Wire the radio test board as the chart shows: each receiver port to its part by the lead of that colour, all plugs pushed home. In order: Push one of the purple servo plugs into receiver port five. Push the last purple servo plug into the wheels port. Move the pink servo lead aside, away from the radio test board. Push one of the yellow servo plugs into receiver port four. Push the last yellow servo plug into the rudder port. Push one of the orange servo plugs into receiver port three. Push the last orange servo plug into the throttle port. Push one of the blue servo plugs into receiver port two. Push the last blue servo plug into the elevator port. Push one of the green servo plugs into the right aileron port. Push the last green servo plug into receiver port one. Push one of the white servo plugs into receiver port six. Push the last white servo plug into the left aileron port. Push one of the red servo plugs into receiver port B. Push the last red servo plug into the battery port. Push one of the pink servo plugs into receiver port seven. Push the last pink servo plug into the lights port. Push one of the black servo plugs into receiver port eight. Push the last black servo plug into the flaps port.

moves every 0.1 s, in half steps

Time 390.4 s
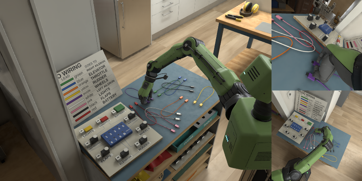C541 R506765523503600504438505422002t518534605i519559607m506543570r490540562e565669516

R500468500489496498500i500496498m500500497r500500497
R500464500489496496500m500500497r500500497
R500470500491496498500
Rm500500497r500501498
hold
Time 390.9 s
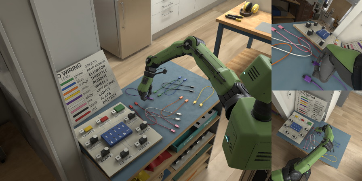C541 R506758522504600496440500420002t518534606i518559608m506543566r490541558e565667516

hold
Rm500501499r500501499
R500496498
R500476498496492499500
R500454500491488498500
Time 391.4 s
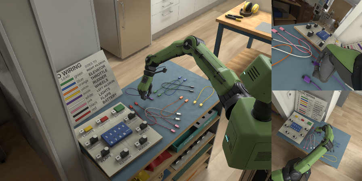C541 R506755522505600495443498418002t518534606i518558608m506544564r490542557e565667516

R500436500484496501500
R500426500476506503500
R502420502474512503500
R502424502476510503500
R502452500484506501500
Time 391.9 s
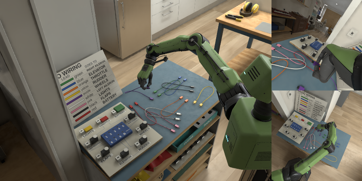C541 R506736522502597476439482423002t518534606i518559608m506544564r490542557e570665517

hold
hold
R500502500500500500500
hold
hold
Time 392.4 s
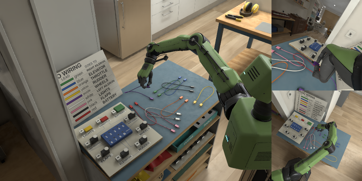C541 R506736522502597475438481424002t518534606i518559608m506544564r490542557e571665518

R500500498
hold
B494500504
B480500512
B465499520
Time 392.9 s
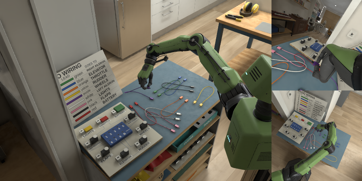C541 R507736520503597474440481422002t518534606i518559608m506544564r490542557e572665517

B458499524
B462499521
B477500513
hold
hold
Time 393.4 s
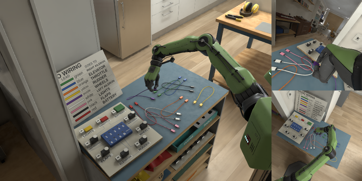C541 R515736514503597475444481419002t518534606i518559608m506544564r490542557e580665515

hold
hold
hold
hold
hold
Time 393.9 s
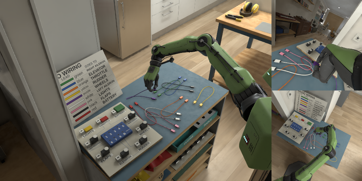C541 R515736514503597475444481419002t518534606i518559608m506544564r490542557e580665515

hold
hold
hold
hold
R499500496500498500500
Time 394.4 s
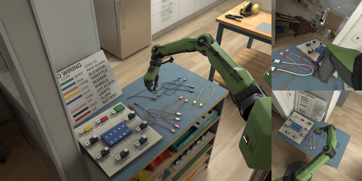C541 R515736514503597475444481419002t518534606i518559608m506544564r490542557e580665515

R498506478503486506500
R498510458506474509500
R498514439506466511500
R496516427506466509500
R498518415504468509500
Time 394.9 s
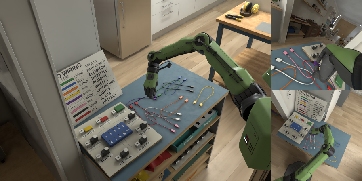C541 R514739501502598480467482408002t518534606i518559608m506544564r490542557e576662513

R500518406502474508500
R504520405496492509500
R508522413488510511500
R507532429488524511500
R502540447490532510500
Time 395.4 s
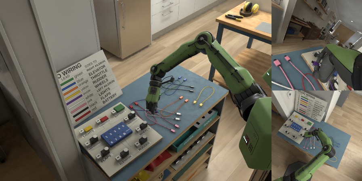C541 R515745481495597476469475408002t518534606i518559608m506544564r490542557e578662514

R492540457496534509500
R485532462502534510500
R479520463507532513500
R479512465509530515500
R480506471511528514500
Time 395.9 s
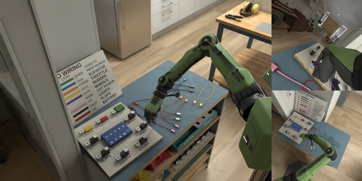C541 R510752471479596482447473420002t518534606i518559608m506544564r490542557e585668517

R483504477512528512500
R488504480514528511500
R495502483514528511500
R500500488514530509500
R505500493512530508500
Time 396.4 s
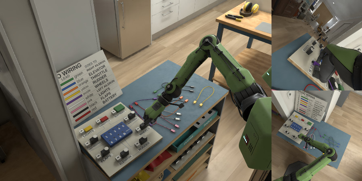C541 R507753467467594502429477434002t518534606i518558608m506544564r490542557e586668518

R511500496514530508500
R518498499512530508500t502503499i501495498r499501500
R525496501511532504500
R529494504507534503500
R531496504502534502500
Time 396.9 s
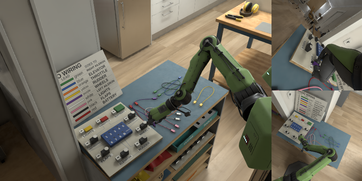C541 R513752468466592519414478455002t519534607i519557607m506544564r489543557e587670518

R531498500496534499500t500505498
R523502493485530495500
R513506485476524492500
R508512478473516489500
R505516473472510483500
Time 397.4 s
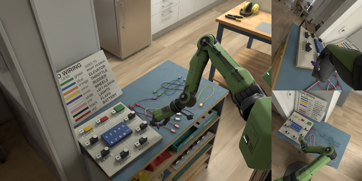C541 R518754465476597510405479478002t519534607i519557608m506544564r489543557e583667517

R504518469478506480500
R506516466484504479500
R504512477491502485500
hold
hold
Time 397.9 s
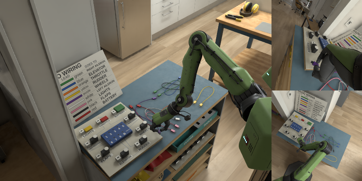C541 R519757459488599500402488482002t519534607i519557608m506544564r489543557e571657509

hold
hold
R500510498509494494500
R500520498517488491500
R497524496514490489500
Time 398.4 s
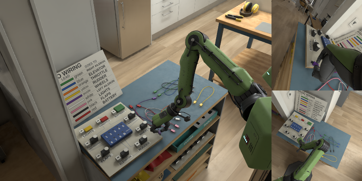C541 R520759459492600506403494476002t519534607i519557608m506544564r489543557e566654504

R497518496506496491500
R500510500
hold
hold
hold
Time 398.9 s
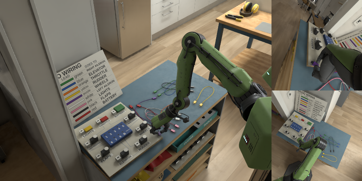C541 R520761459495600507403497476002t519534607i519557608m506544564r489543557e561652500

R500500498
hold
Rt500503498i500498499
Rt501500500i500499500
Rt500498500i500502500
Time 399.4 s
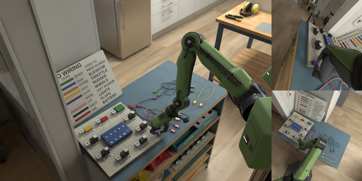C541 R520761459496600507403497476003t519534607i518557608m506544564r489543557e561652500

Rt500497500i500503500
Rt500495501i500505500
Rt499496500i499506500m500499505r500498504
Rm500499507r501498506
Rm500499507r501498507
